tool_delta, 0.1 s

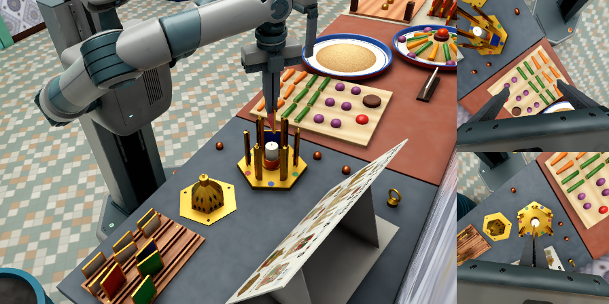R 61 565 782, 0 100 0, 98 1 21, 3. L 156 553 1078, 0 100 0, -48 0 88, 128. Base. Camera 794, -5 67 74, 100 8 0

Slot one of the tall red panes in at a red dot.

R527552501500501479497 L500500500 B500500500
